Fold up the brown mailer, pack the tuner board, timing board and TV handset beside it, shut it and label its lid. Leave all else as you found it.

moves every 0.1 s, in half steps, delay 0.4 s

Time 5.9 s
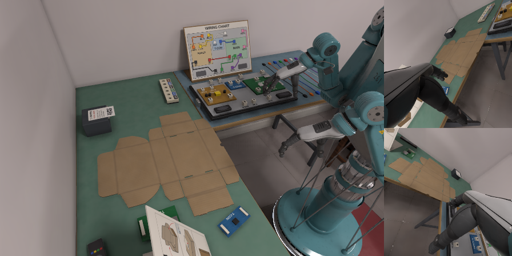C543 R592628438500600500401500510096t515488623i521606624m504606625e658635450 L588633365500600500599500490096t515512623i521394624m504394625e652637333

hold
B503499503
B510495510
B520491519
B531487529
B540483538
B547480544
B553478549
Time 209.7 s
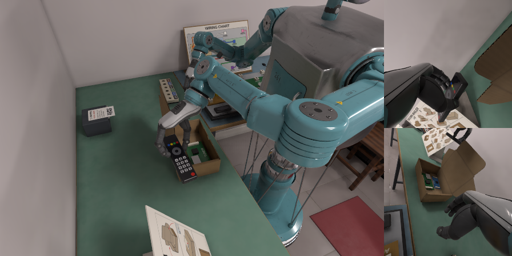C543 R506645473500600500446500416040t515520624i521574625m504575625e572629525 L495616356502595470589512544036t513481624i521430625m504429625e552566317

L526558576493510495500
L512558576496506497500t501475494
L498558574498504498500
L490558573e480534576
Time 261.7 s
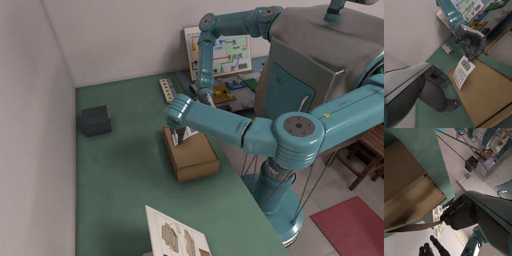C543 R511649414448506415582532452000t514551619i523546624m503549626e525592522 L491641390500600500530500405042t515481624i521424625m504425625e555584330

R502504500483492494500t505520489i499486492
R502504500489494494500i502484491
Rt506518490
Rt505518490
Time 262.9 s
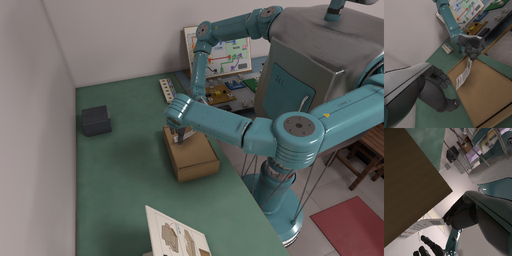C543 R513650415459489409590511458000t512554618i520545624m502549626e523598517 L491641390500600500530500405042t515481624i521424625m504425625e555584330

Rt497494501
Ri502503501
hold
Ri502504501
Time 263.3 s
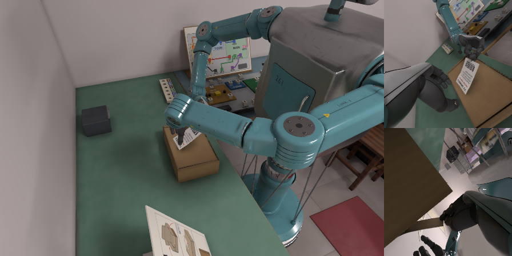C543 R513650415459489409590511458000t514551618i524547625m503548626e523598517 L491641390500600500530500405042t515481624i521424625m504425625e555584330

R498500502t497494501
R497502504
R499502506t496495501
R499504504m501501500
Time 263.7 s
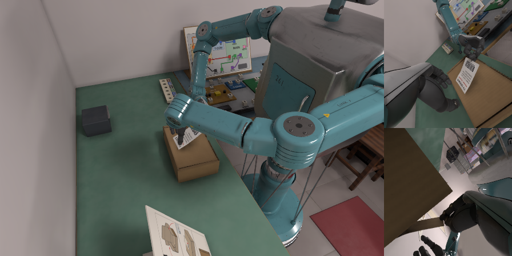C543 R513650415459489409590511458000t514550618i524547625m503547626e523598517 L491641390500600500530500405042t515481624i521424625m504425625e555584330

R499502504m501501500
R499502504
hold
Rt497503500i498495498m500498498
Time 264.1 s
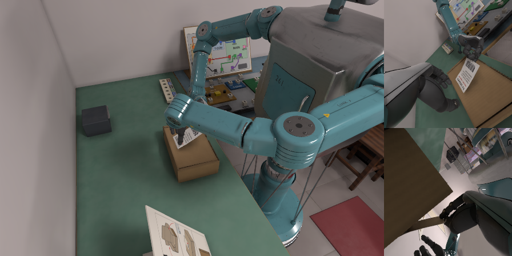C543 R512651415459489410590511458000t514548617i526551626m503546626e523598517 L491641390500600500530500405042t515481624i521424625m504425625e555584330

Rt498507499i497492497m500496497
Rt499508499i497491497
Rt500508498i497492497
Rt501508498i496492497m502495497
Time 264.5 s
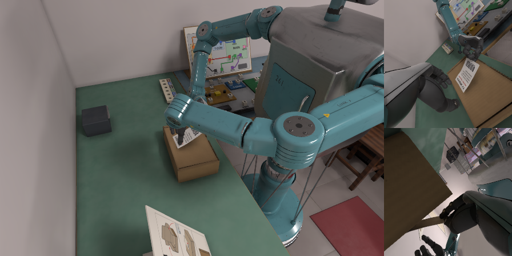C543 R512651416459489409590511458000t515548618i526551626m504547625e523598517 L491641390500600500530500405042t515481624i521424625m504425625e555584330

Rt501508498i496493497m502497497
Rt502509497i496493496m502494496
Ri496491495m501493496
Rt500504498i497494497m500494497
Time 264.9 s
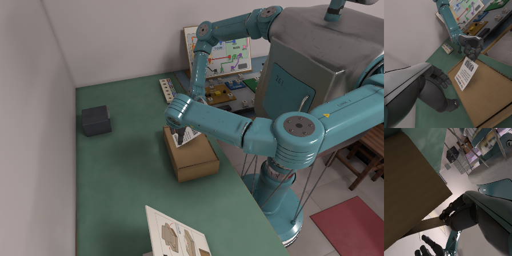C543 R512651416459489409590511458000t514552619i525547625m503547625e523598517 L491641390500600500530500405042t515481624i521424625m504425625e555584330

Rt499496502i498499501m500497499
Rt498492503i498503502m500498500
Rt499492502
Ri499500500
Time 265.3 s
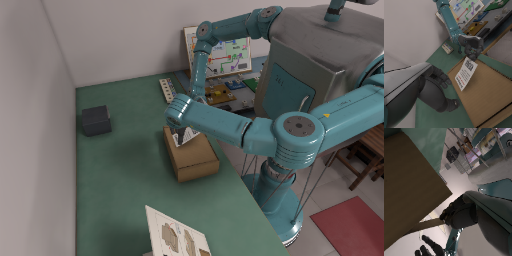C543 R512651416459489409590511458000t515554619i525547624m504549625e523598517 L491641390500600500530500405042t515481624i521424625m504425625e555584330

Rt500499500i499495498m501496497
Rt501505499i498492497m501495497
Ri498492497m501495497
Rt501506498i497492496m501494496
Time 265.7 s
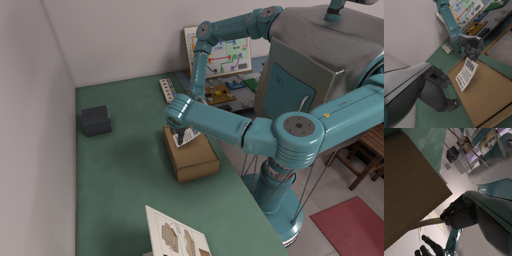C543 R512651416459489409590511458000t514552619i523551626m503548626e523598517 L491641390500600500530500405042t515481624i521424625m504425625e555584330

Rt502509496i497490495m501493496
Rt502511495i497488494m501492495
Rt503513493i497486493m501491494
Rt503515493i495487493m501490494
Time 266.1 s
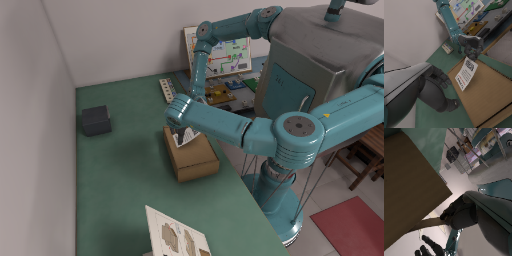C543 R512651416459489409590511458000t515552620i524549625m504548626e523598517 L491641390500600500530500405042t515481624i521424625m504425625e555584330

Rt503515493m501493495
Rt504510495i500489495m501492496
Rt502503498i500494498m501494497
Rt500495500i500499500m501497499
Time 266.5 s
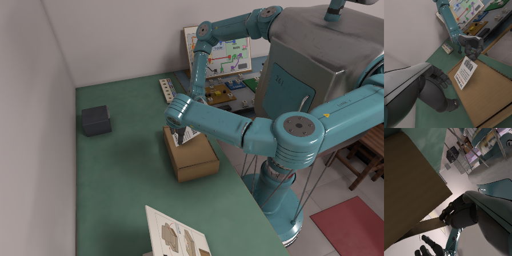C543 R512651416459489409590511458000t514554619i522547624m504548625e523598517 L491641390500600500530500405042t515481624i521424625m504425625e555584330

Rt499490503i499505502m501501501
Rt500493503i499501501m501500501
Rt501502499i498495498m501497498
Rt502506497i498491496m501495497
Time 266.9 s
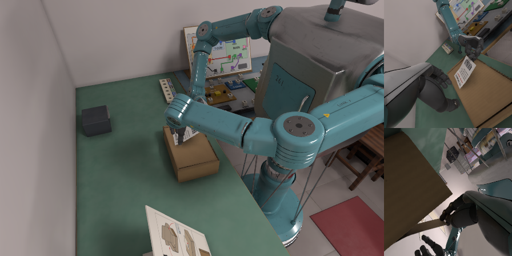C543 R512651416459489409590511458000t514555619i524546624m503546624e523598517 L491641390500600500530500405042t515481624i521424625m504425625e555584330

Rt501503500i498493497m500496498
Rt501500501i498496498m500498499
Rt501498502i497499499
Rt501496502i498499500m501499500
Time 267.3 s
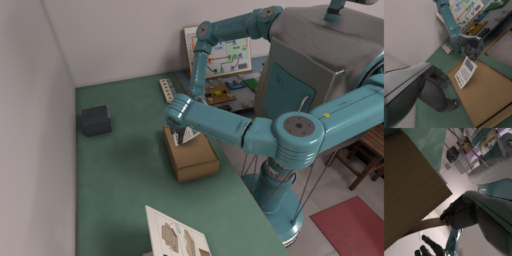C543 R512651416459489409590511458000t515554619i523548625m504546625e523598517 L491641390500600500530500405042t515481624i521424625m504425625e555584330

Rt500491503i499501501m501500500
Ri500501500
Rt499491502m500499500
Rt498492502i501500500
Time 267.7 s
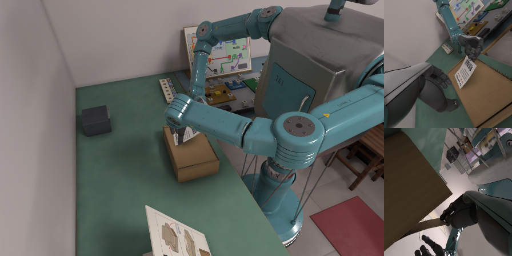C543 R512651416459489409590511458000t514554619i523548624m503546625e523598517 L491641390500600500530500405042t515481624i521424625m504425625e555584330

Rt498493501
Rt498493501i502502500
Rt497493501m499501501
hold
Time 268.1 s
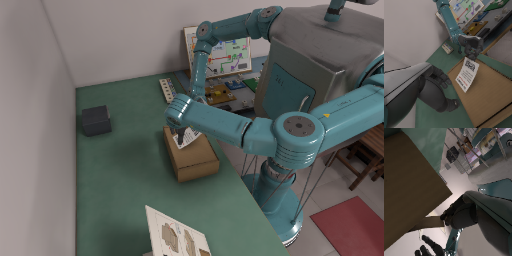C543 R512651416459489409590511458000t514552619i523549625m504545625e523598517 L491641390500600500530500405042t515481624i521424625m504425625e555584330

Rt496493501i502504501m499505501
Rm499506501
L499502506
R500504500502502500500t496493502i502505502 L498506518
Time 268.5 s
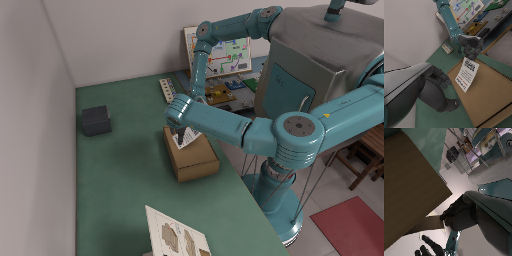C543 R512651416459489409590511458000t514551618i524547625m503544625e523598517 L491641390500600500530500405042t515481624i521424625m504425625e555584330

R502506500504504503500 L496510530
R502508500506504503500t496493502 L495512536
R502508500506504501500i502504501 L497514540e488500531
R502506498504504501500 L496514542
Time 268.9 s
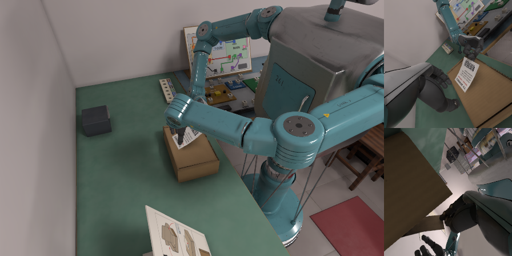C543 R512651416459490410590511458000t514551617i524547624m503545624e523598517 L490641391500600500530500405042t515481624i521424625m504425625e555585331

R502506498504504501500 L495514540
R502506500504504501500 L497520538
R502508500506504501500 L498526530
R504508501506504503500 L499528522
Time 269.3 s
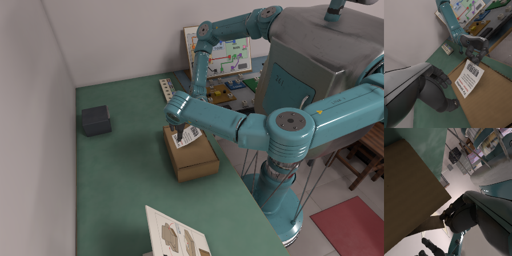C543 R512653416456492411588514455000t514551616i525547625m503546624e524598518 L490644399500600500530500405042t515481624i521424625m504425625e553585338

R502506500504504503500 L498530512
R502506500504504501500 L499530506
R502506500504504501500 L500530502
L502528502
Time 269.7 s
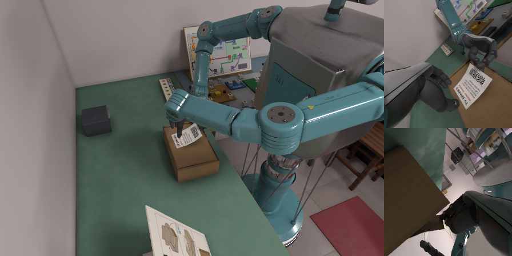C543 R513654416453495412587516453000t514550616i525547625m503546624e525599519 L489648406500600500530500405042t515481624i521424625m504425625e551588344

L502522502
hold
L500504500
hold
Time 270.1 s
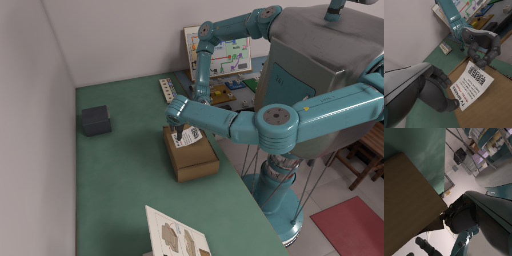C543 R513656416451497413585518451000t514550616i525547625m503546624e526599519 L489655407500600500530500405042t515481624i521424625m504425625e552592346

hold
hold
hold
hold
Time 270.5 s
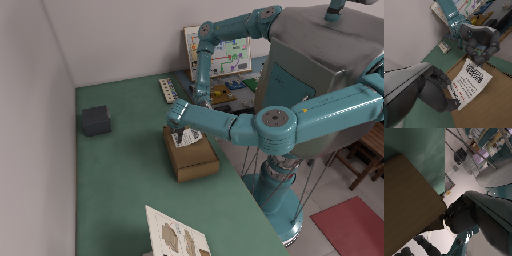C543 R513656416451497413585519451000t514550616i525547625m503546624e526599519 L489657407500600500530500405042t515481624i521424625m504425625e552593347

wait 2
R500500498 L502504502
R501500496 L501510504
R501500496 L501514504
L500514500
R500500498 L500514500
L502514500
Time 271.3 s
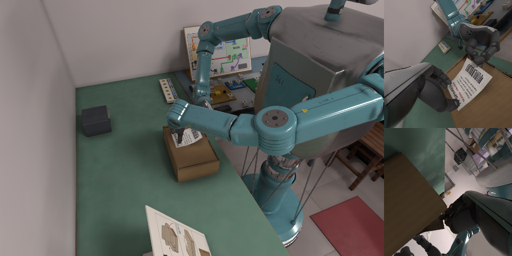C543 R513656416451497413585519451000t514550616i525547625m503546624e526599519 L489658408500600500530500405042t515481624i521424625m504425625e552594347

L502512500
Rm500500502 L500508500
L500508500
Rm499504502
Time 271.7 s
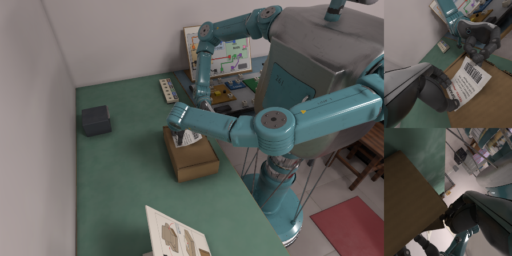C543 R513656415451497413585519451000t514550616i525547625m503546624e525599519 L489661408500600500530500405042t515481624i521424625m504425625e553596348

R500500500i502505502
L500508498t500500501m500499501
hold
Lm500498501
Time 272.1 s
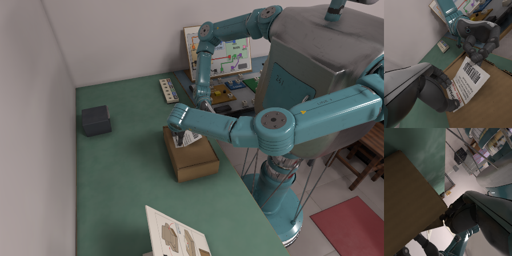C543 R513656415451497413585519451000t514549617i525547625m503545625e525599519 L489661408500600500530500405042t515482624i521425625m504425625e553596349

L500508498
hold
Rm500504501
R500502500t496492502i501504501 Lm499497501
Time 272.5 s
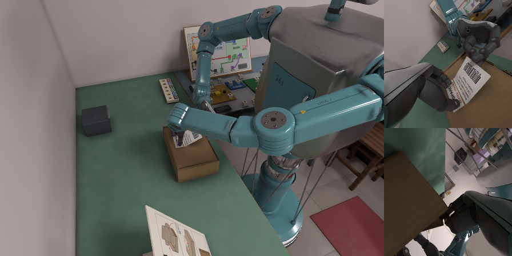C543 R513656415451497413585519451000t514550617i525549625m503546624e526599519 L489661408500600500530500405041t515482625i521425625m504426625e553596349

R502504500t496487503i502508502m500508502
R502506500t495481503i502511502m499513502 Lt499500500
R504508501t495481503i500511502m499513502
R506508503t499489502i499509502m500509500
R508506503t501496502i498504500 L502508498t499500499
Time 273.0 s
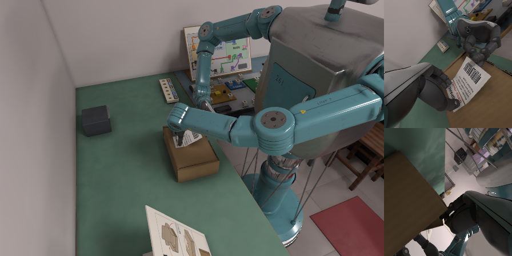C543 R514656415451497413585519451000t514549616i526552626m503547624e526599519 L489661408500600500530500405041t515481625i521425625m504425625e553596349

R509506505t502500502i498500499 L506508501
R511504506t502501503i498498499m501500500 L508508501t500501499
R515502508t502501502i498499499 L510508501500500498500m501497501
R519500511t502501502i498499499 L510506501e499496494
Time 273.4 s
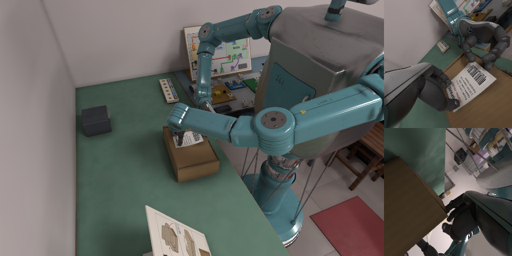C543 R515657416451497413585519451017t510530620i527564629m503561626e526600519 L489661408500600500530500405041t515481625i521425625m504425625e553596348

R518498513t502501501i498499499 L510506501t500500501
R518494513i498500499 L508506501
R515494510 Lm501498501
Rt501501500 Lt501500500
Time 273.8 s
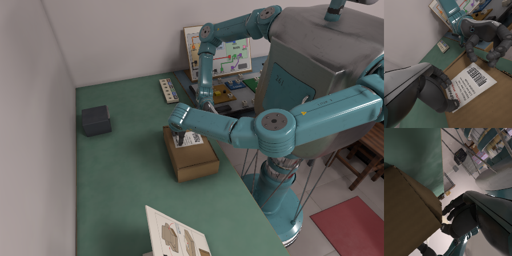C543 R518658417451497413585519451016t512531623i524562627m504561626e528601521 L490661409499600500531500405042t515482624i521425625m503424625e553595347

R502500500 L504508501t502500500
Ri499500499m500500499 Lm501499500
Lt502500500
Rt501500501 Lt503500500
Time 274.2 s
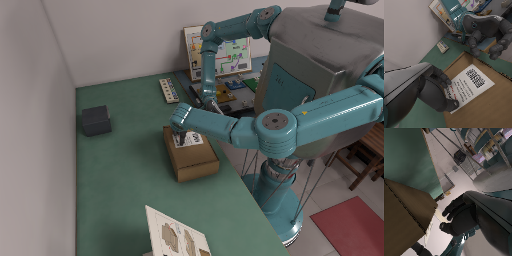C543 R521657419451497413585519451015t514531624i522562626m504561626e529600523 L491661409499600500530500405043t513482624i521425625m504423625e553595346

Lm500500501
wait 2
Lt502499500m500500501
R500498502 Lt501499500
R499490520 L508508499500506498500
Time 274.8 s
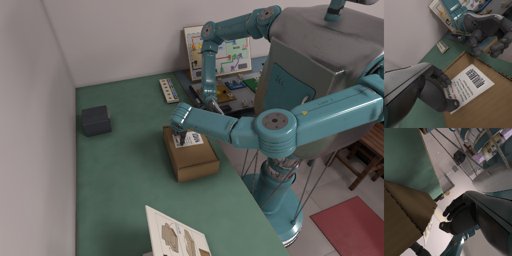C543 R521657419451497413585519451015t515532625i521562625m504561625e529600523 L491661409499600500530500405043t516482624i521425625m505424625e553595346

R499480540e509466525 L516508500500512498500
R496468560 L524508503
R493462570498500500500 L527508506498504500500t500500501
R485460579488500496500 L533508507m499500500
R477460584481500493500 L539508507
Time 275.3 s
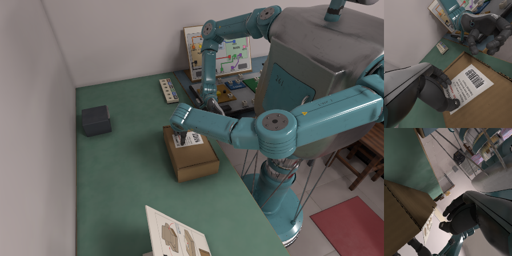C543 R521655423451497413585519451015t515532625i521562625m504561625e530596526 L493661409499600501527501404041t516481624i521425625m504425626e553595346

R470462585477500493500 L543508508
R469462581475500493500 L545508510t502501500
R475468569478500495500 L545508510t503501500m501500500e505494478
R481476552482500496500 L543508510e505492480
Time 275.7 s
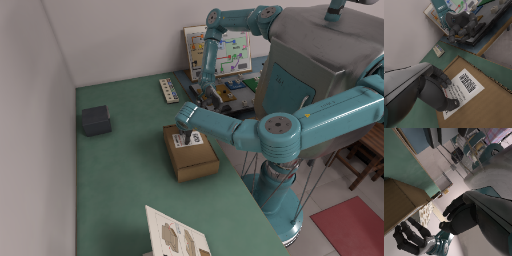C543 R518646440451492413586513450015t515532625i521562625m504561625e537587534 L499661410499600500525500403041t514481625i521425625m504425626e554595341

R488486529 L537506507e504494484
R495494509496500499500 L531506506t501500500m500499500e503498490
L522506505e503500492
L514506502e501502496
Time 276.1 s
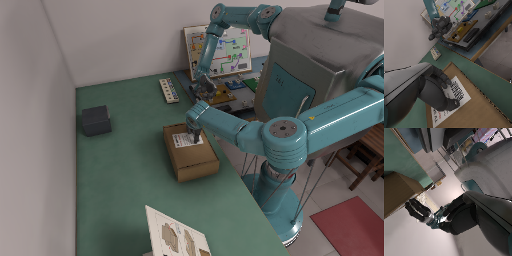C543 R513639455450482415586502449015t515532625i521562625m504561625e540584537 L507662413499600500525500403042t515482625i521425625m504425625e555593336

hold
R498500500 Lt502500499
hold
Lt503500500
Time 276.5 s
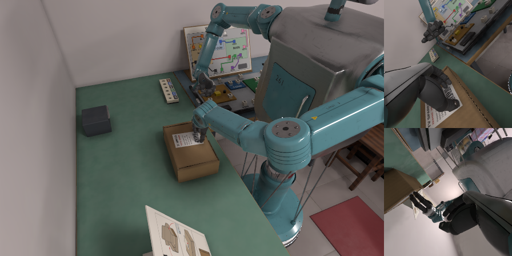C543 R513638456450481415586500449015t515532625i521562625m504561625e541584537 L512662414499600500525500403042t514482625i521425625m504425625e555592335

L502504500500500498500
hold
hold
Lt500496500i500505500m500504500
Lt499490500i500511500m500510500
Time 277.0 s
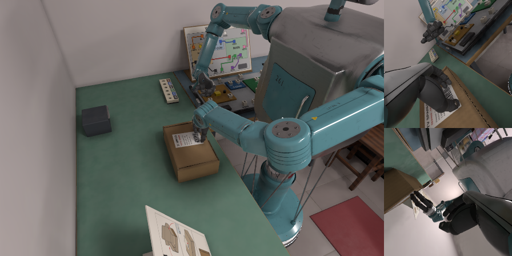C543 R513638456450481415586501449015t515532625i521562625m504561625e541584537 L512662414499600500525500403042t516482624i521425625m504425625e555592335

Lt499488500i500512500m500511500
L502506500t500488500i500511500m500512500
Lt500490500i500506500m500505500
Lt500494500m500504500
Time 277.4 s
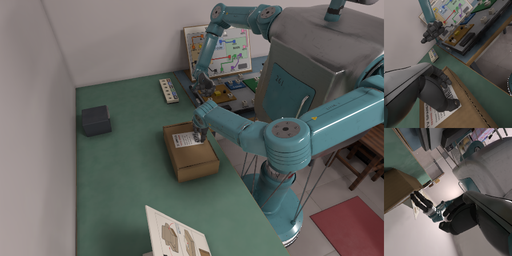C543 R513638456450481415586501449015t515532625i521562625m504561625e541584537 L512662414500600500525500403037t516480624i521429626m504428625e555592335

Lt500493499
Lt501488497i499507498m500504499
Lt502477492i499513495m500507497
Lt500496499i500499500m500500501
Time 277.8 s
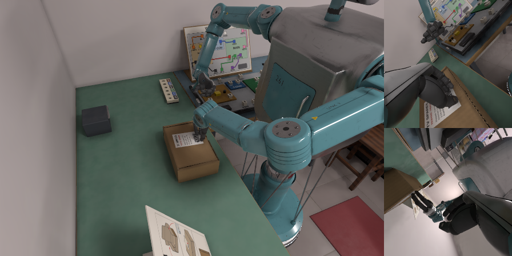C543 R513638456450481415586501449015t515532625i521562625m504561625e541584537 L512662414500600499525499403019t515472625i521439626m504438625e555592335

L500504500t499503501m500498501
L498500498t499508503m500495502
L494502497t499506502i500495501m500495502
L488504496t500505502i500497501m500496502
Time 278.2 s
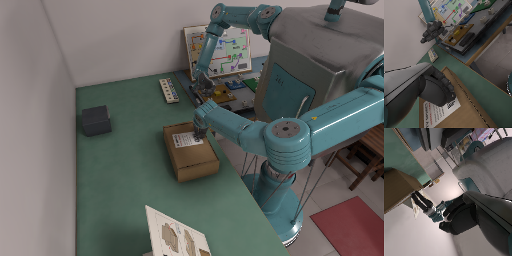C543 R513638456450481415586500449015t515532625i521562625m504561625e541584537 L512662414500600500525500403000t516458621i520447623m504444623e555593335

L483504494t499505502
L475504491
L467506490t498504501i500501500
L463506489t497503500
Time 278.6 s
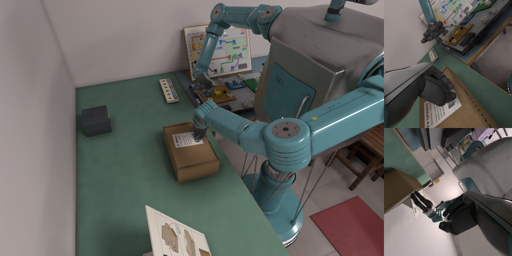C543 R513638456450481415586501449015t515532625i521562625m504561625e541584537 L511662414500600500525500403010t516465624i521439625m504440625e555593335

L459506486
L453506486t496502500
L453506486
L455506486t496501500
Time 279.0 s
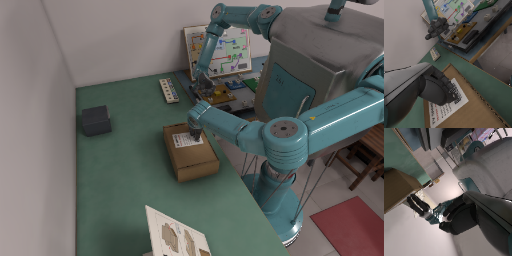C543 R513638456450481415586501449015t515532625i521562625m504561625e541584537 L505661412500600500525500403013t517468625i521439626m504439626e555594338

L457506486m500499501
L461506487m500499500
L469508490t497500499
L477508491m500499500
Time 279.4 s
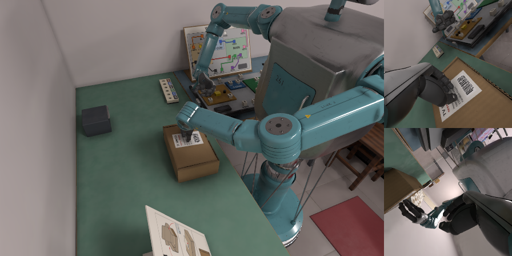C543 R513638456450481415586501449015t515532625i521562625m504561625e541584537 L496661410500600500525500403014t516468625i521440626m504439626e554596344

L485498494
L491480495m500500501
L499462490t500500501e498472473
L514452474t502499501m500501500
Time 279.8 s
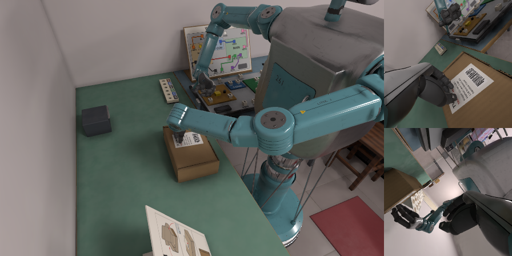C543 R513638456450481415586501449015t515532625i521562625m504561625e541584537 L490661408501600500525500403013t515467624i521440626m504439625e552596350

L524452453
L533452436t502499500
L540452425
L543452419e539468406
